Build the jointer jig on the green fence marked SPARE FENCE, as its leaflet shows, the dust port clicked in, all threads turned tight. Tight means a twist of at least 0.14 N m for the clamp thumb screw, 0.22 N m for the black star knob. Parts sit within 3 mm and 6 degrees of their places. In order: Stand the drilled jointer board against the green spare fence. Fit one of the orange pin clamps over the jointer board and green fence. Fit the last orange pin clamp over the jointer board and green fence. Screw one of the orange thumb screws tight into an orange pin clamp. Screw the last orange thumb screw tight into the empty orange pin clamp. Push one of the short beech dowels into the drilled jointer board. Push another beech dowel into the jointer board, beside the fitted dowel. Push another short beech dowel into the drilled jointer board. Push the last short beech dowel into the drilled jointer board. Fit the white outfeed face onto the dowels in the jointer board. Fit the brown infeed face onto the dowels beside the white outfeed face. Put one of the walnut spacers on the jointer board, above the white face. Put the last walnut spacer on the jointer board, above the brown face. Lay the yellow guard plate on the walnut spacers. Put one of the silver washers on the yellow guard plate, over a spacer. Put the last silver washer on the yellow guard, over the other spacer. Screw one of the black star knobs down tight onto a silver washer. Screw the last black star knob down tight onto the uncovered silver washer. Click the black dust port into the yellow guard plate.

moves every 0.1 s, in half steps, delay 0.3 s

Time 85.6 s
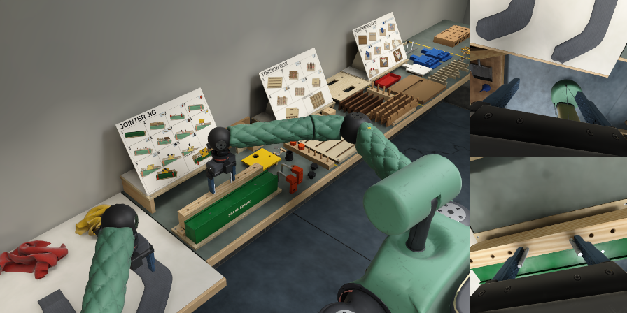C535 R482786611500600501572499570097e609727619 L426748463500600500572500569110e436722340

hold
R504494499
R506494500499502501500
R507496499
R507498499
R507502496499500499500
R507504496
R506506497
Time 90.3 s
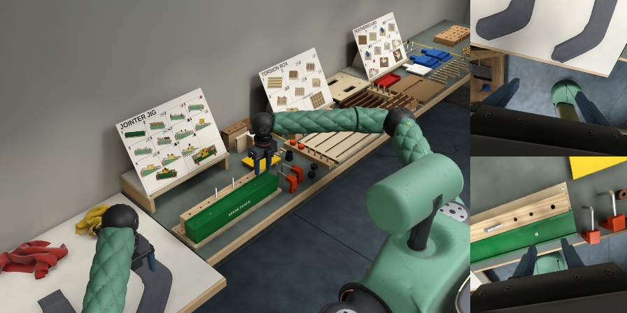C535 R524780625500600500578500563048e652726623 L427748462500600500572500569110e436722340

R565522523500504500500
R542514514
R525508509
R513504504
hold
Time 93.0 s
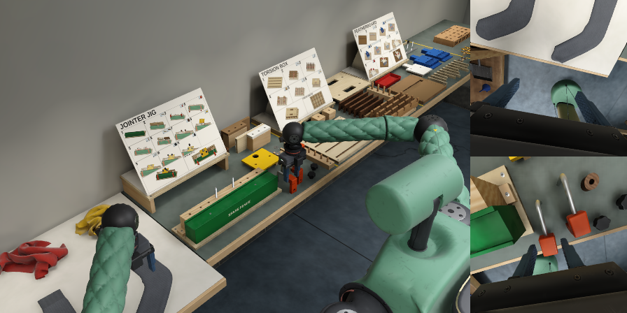C535 R552799635500600500578500562048e677733619 L427747463500600500572500569110e436721340

R500498500500500500467
hold
R501498499
hold
hold
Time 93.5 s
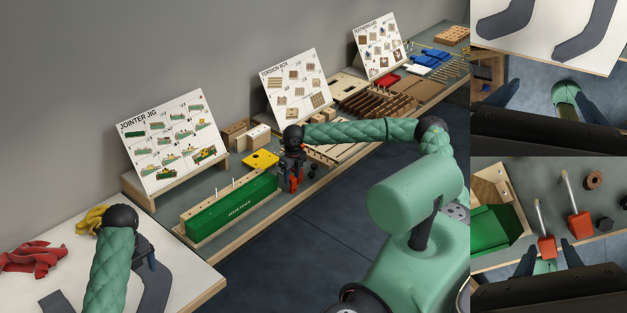C535 R552800635500600500578500562042e677734619 L427747463500600500572500569110e436721340

hold
R503488500
R503476500
R501462499
R501450499e487480504
R501434499
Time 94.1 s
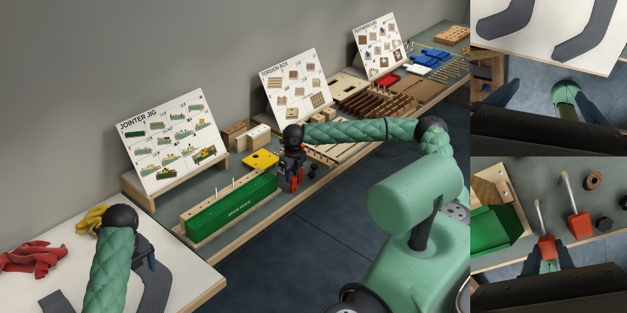C535 R552799635500600500578500562029e677733619 L427747463500600500572500569110e436721340

R501422499
R501414499
R500416497
R489424492
R475434483e460476508
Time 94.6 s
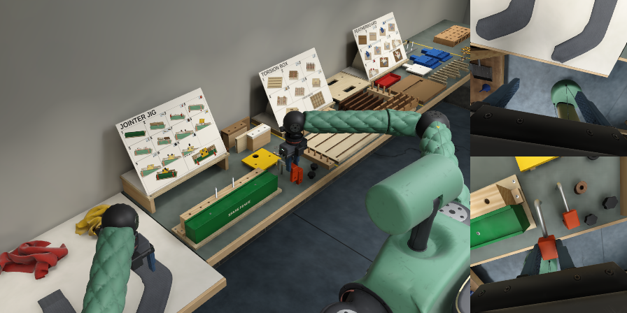C535 R552780635500600500578500562029e678727618 L427747463500600500572500569110e436722340

R456452473500498500500e446478511
R438468463e426486514
R419486453500498500500e408494515
R402498445500498500500e393494514
R398506441500496500500e387500511 Le496496507
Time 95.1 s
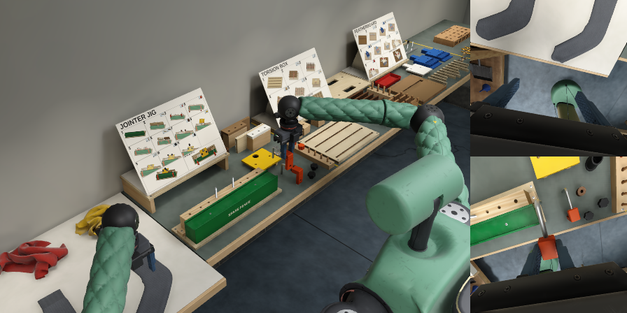C535 R542765630500600500578500563029e668721620 L427747463500600500572500570110e436722340

R395506438e383502507
R395506438e380502501
R397510439500498503500e380504496
R398510435500496503500e381506491
R405508431e388506487
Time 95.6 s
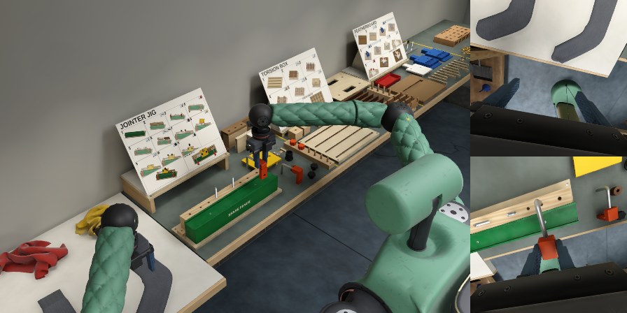C535 R514767614501600500576500564029e640720623 L426748463500600500572500569110e436721340

R411508422500496500500e385506482
R417508417e390508477
R424508409e395508474
R429508404500498503500e401508472
R436510405500496503500e408512470
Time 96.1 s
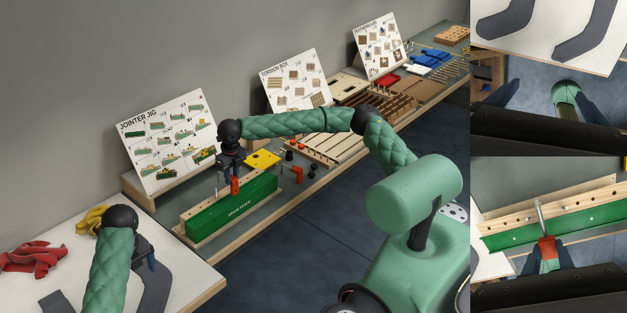C535 R487770594501600500574500567029e611720619 L426748463500600500572500569110e436721340

R443512412e412516469
R453510428500498500500e421510469
R465512445e436514473
R479510465e455514480
R492506480499498501500e475512489
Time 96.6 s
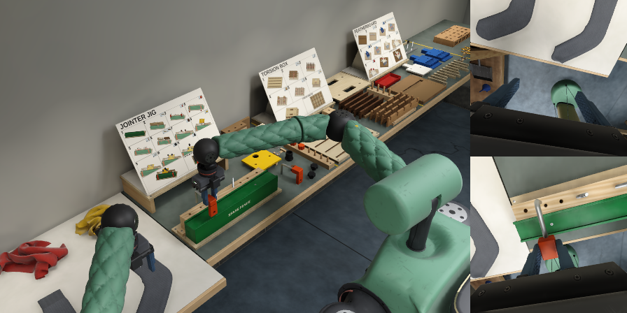C535 R469774570500600500573500568029e589721612 L426748462500600500572500569110e436721340

R499500493
hold
hold
hold
hold
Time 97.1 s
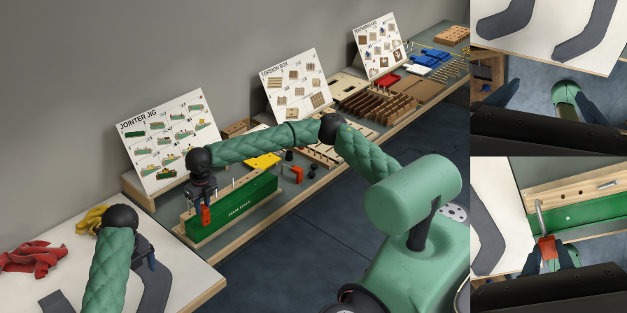C535 R466776565500600500572500569029e585722610 L427747463500600500572500569110e436721340

hold
hold
hold
hold
R506496500
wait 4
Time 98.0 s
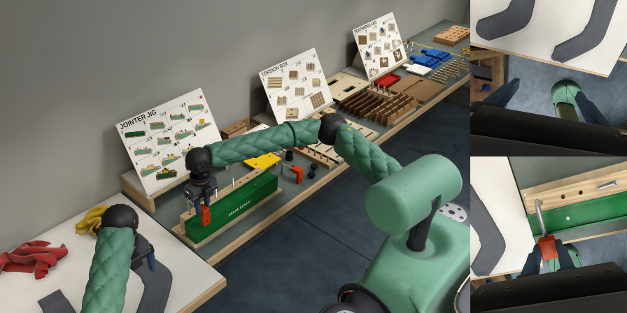C535 R466776565500600500572500569029e585722610 L426748463500600500572500569110e436721340

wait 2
R501500499
R500504500501502501500
R500508500
R500512500
R503516500
R503516500
R503510500
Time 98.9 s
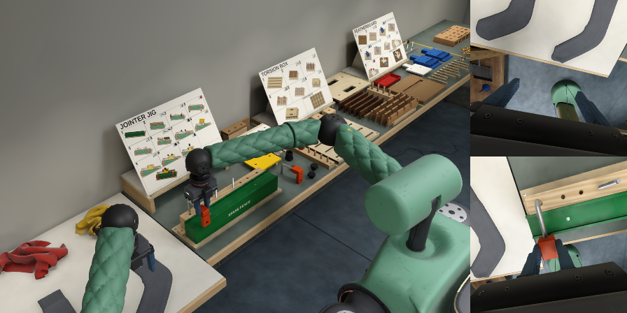C535 R465778565499600500573500569029e584723610 L426748463500600500572500569110e436721340

R503506500
hold
hold
hold
R503502500
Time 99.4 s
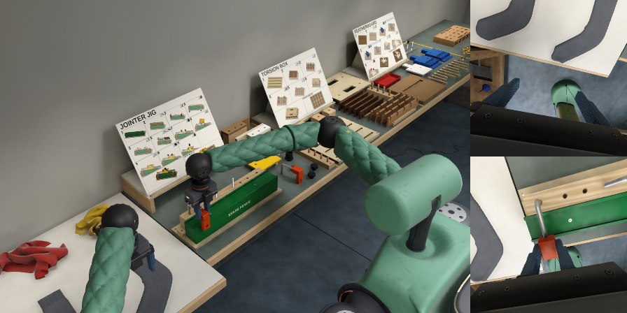C535 R465782565499600500573500569029e584725610 L426748463500600500572500569110e436721340

R503510500
R503516500
R503520500
R503522500
R503520500
R503514500e486510494
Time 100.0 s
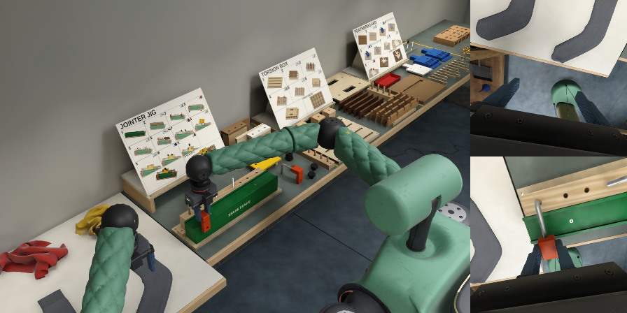C535 R465785565500600500573500569029e584728610 L426748463500600500572500569110e436721340

R503508500e487502493
Re490506496
hold
hold
hold
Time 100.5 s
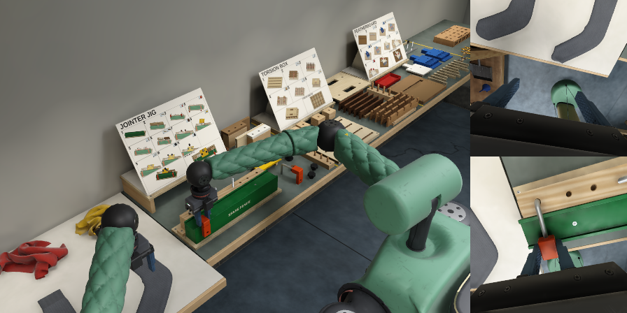C535 R465790565499600500573500569029e584729610 L427748463500600500572500569110e436721340

R504498499500500500513
hold
R503498500
hold
hold
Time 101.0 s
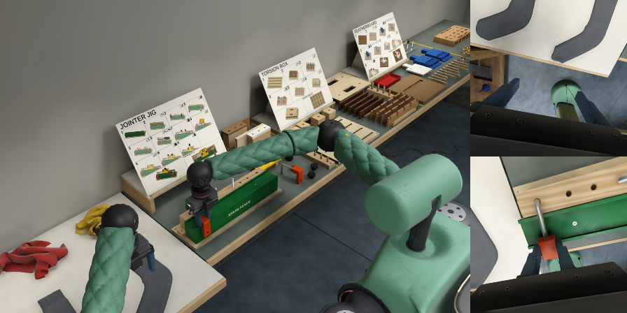C535 R465790565499600500573500569042e584729610 L426748463500600500572500569110e436721340

hold
R503488500
R504476499
R506462500
R508452503500500500506
R518446513
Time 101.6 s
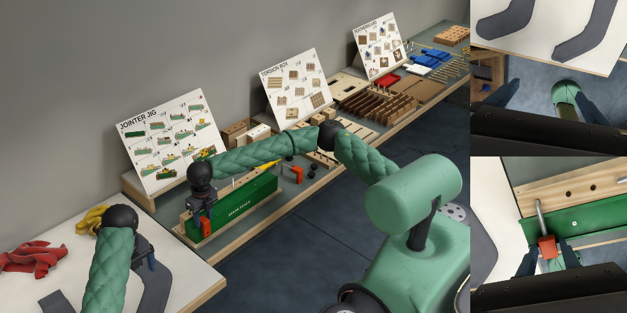C535 R465788565499600500573500569042e584728610 L426748463500600500572500569110e436721340

R534448525e524478510
R555456541e542478517
R571468551
R588482565
R600492575
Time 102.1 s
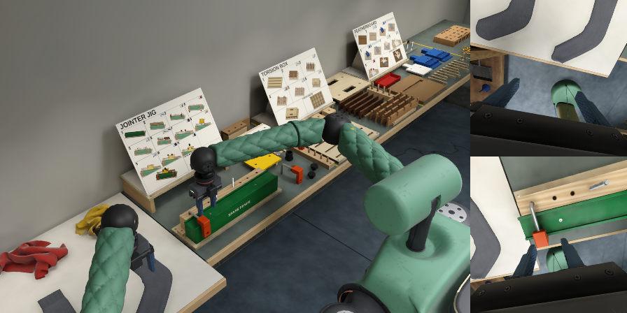C535 R472776570499600501573500569048e593721613 L426748463500600500572500569110e436721340

R607498579e603504527
R606498578
R607498579
R606500578e602508511
R605500579
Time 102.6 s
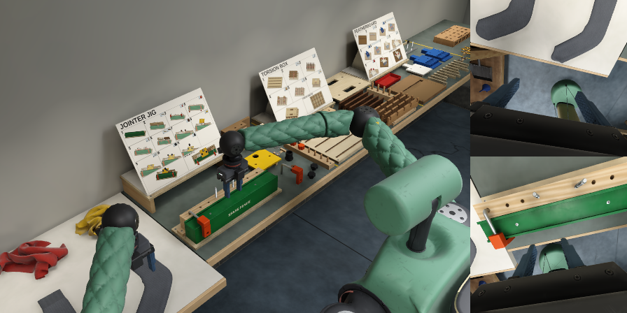C535 R498774590499600500573501569048e622722621 L427747463500600500572500569110e436721340

R609500581
R606502578e599512497
R606500581e596502492
R606500578 Le494500511
R607500579
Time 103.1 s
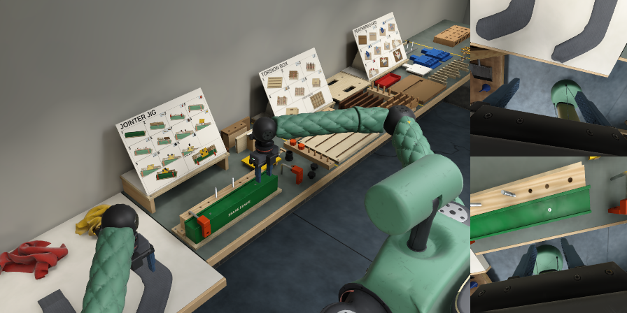C535 R527775612499600500573501569048e654724622 L427747463500600500572500569110e436721340

R602496576501498499500
R600502575
R582498562500500500500
R566498550
R548500534
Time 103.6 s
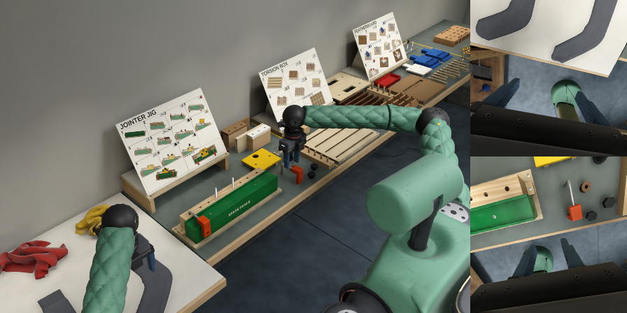C535 R555775633500600500572500569048e681725617 L427747462500600500572500570110e436721340

R531498520
R516498510
hold
hold
hold
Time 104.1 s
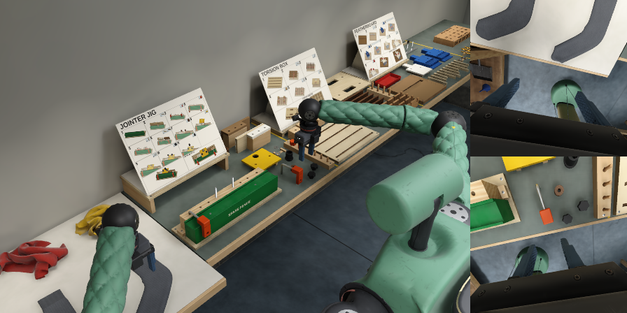C535 R567775642499600500572500569048e690726614 L427747463500600500572500569110e436721340

R503496497
hold
R500496497
hold
hold
hold
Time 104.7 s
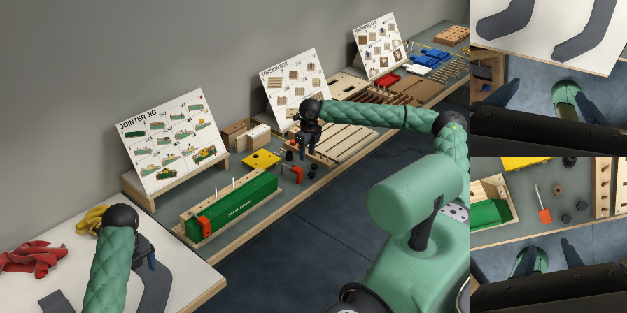C535 R567775642500600500572500569048e690726614 L427747463500600500572500569110e436721340

hold
hold
hold
hold
hold
R501498499
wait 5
R497506503500498500500
R493516510500496500500
R486530517500494500500
R482538524500494500500e462506513
R480542525500494500500
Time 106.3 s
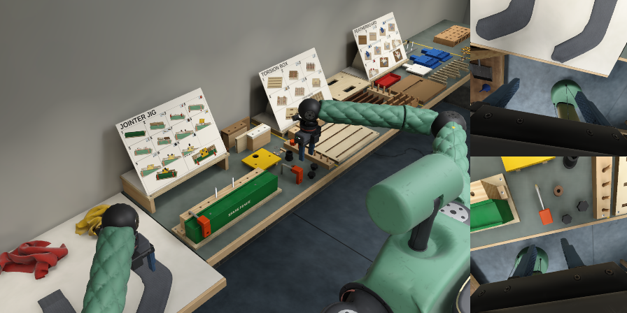C535 R566777643500600500572500570048e689727615 L427747463500600500572500569110e436721340

R482540524500494500500
R487534518500494500500
R492520514501496501500
R496508504
hold
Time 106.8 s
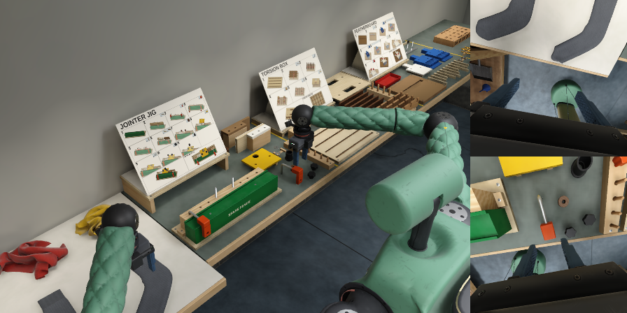C535 R560788649500600499568500574048e683729617 L427748463500600500572500569110e436721340

R501498499
hold
hold
hold
hold
hold
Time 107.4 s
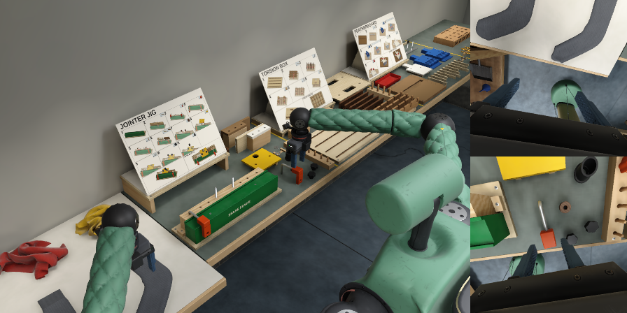C535 R559790650500600500567500575048e682730617 L427747463500600500572500569110e436721340

hold
R501504499
R501512499
R501520499
R501526499
R503528500
R503526500501500499500
R503520497
